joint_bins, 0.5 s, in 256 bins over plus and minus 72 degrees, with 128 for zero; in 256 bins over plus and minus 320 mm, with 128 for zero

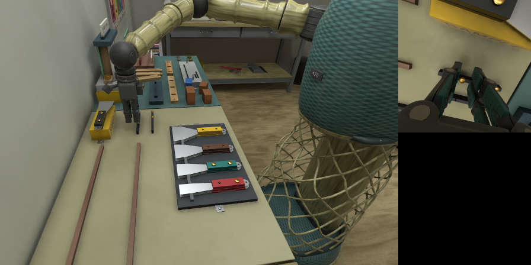R joints 96 34 73 87 96 76 -124, 836 -143 51, 0 0 -100, -7 -100 0, 23. Torso joints 661. Base. Camera 778 635 523, -21 -78 -59, -97 23 4

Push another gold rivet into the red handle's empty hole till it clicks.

127 128 127 128 127 127 128 46 128 128 128 128
